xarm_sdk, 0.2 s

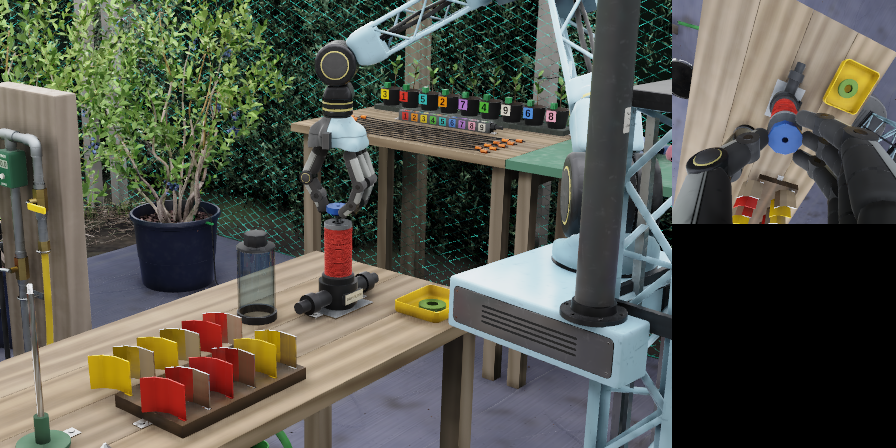R 667 17 221, -1 0 -100, -89 -46 1, 41, tips 0 -31 176, 30 24 177, 0 33 178, -30 24 177. Camera -770 1302 745, 72 -64 -28, -66 -75 0
arm.set_servo_cartesian([666.8, 17.5, 220.7, 179.6, 0.2, -62.9])
arm.set_gripper_position(228)
arm.move_thumb(0.0, -31.4, 176.1)
arm.move_index(30.3, 23.6, 177.4)
arm.move_middle(0.0, 32.7, 178.4)
arm.move_ring(-30.3, 24.2, 177.2)

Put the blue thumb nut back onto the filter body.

arm.set_servo_cartesian([666.1, 17.8, 216.8, 179.7, 0.2, -63.0])
arm.set_gripper_position(145)
arm.move_thumb(0.0, -25.0, 174.8)
arm.move_index(30.3, 23.5, 177.5)
arm.move_middle(0.0, 22.5, 176.2)
arm.move_ring(-30.3, 24.8, 177.3)
